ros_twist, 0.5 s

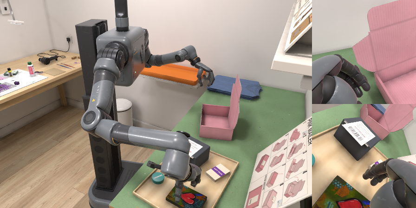R 445 -528 75, 5 -1 -100, 37 93 1, 96, tips 17 -13 122, 29 106 123, 6 107 125, -13 40 67. L 481 185 171, 9 -41 -91, -100 1 -10, 26, tips 17 -25 124, 25 -68 125, 6 -68 125, -13 -40 67. Base. Camera 460 -1123 741, -18 86 -49, 98 21 1

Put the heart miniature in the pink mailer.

right_twist: {linear: {x: 0.005, y: 0.010, z: -0.106}, angular: {x: 0.03, y: 0.08, z: 0.00}}
right_gripper: {position: 0.096}
right_thumb: {thumb_x: 0.000, thumb_y: 0.000, thumb_z: 0.000}
right_index: {index_x: 0.000, index_y: 0.000, index_z: 0.000}
right_middle: {middle_x: 0.000, middle_y: 0.000, middle_z: 0.000}
right_ring: {ring_x: 0.000, ring_y: 0.000, ring_z: 0.000}
left_twist: {linear: {x: 0.000, y: 0.000, z: -0.002}, angular: {x: 0.00, y: 0.00, z: 0.00}}
left_gripper: {position: 0.026}
left_thumb: {thumb_x: 0.000, thumb_y: 0.000, thumb_z: 0.000}
left_index: {index_x: 0.000, index_y: 0.000, index_z: 0.000}
left_middle: {middle_x: 0.000, middle_y: 0.000, middle_z: 0.000}
left_ring: {ring_x: 0.000, ring_y: 0.000, ring_z: 0.000}
cmd_vel: {linear: {x: 0.000, y: 0.000}, angular: {z: 0.000}}
